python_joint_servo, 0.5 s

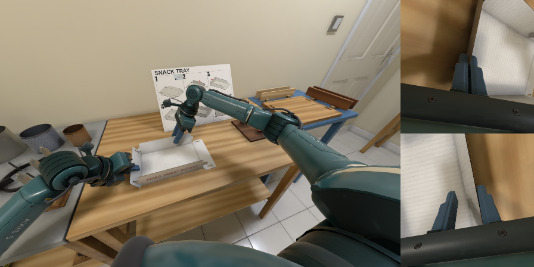R joints 74 33 -67 77 93 -80 -46, 557 -104 48, 4 47 -88, 100 -6 1, 31. L joints 42 35 -47 121 -132 78 66, 468 67 29, 46 -44 -77, -5 -88 47, 1. Torso joints 279. Base. Camera 109 -33 420, 72 -30 -62, -39 -92 0
right.servo_j([1.283, 0.569, -1.173, 1.351, 1.626, -1.395, -0.802])
right.gripper.move(0.031)
left.servo_j([0.739, 0.619, -0.824, 2.105, -2.310, 1.366, 1.158])
left.gripper.move(0.001)
torso.move(0.279)
base.move(0.000, 0.000, 0.000)

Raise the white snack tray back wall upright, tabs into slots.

right.servo_j([1.250, 0.584, -1.198, 1.374, 1.623, -1.351, -0.803])
right.gripper.move(0.014)
left.servo_j([0.740, 0.617, -0.825, 2.104, -2.313, 1.368, 1.162])
left.gripper.move(0.000)
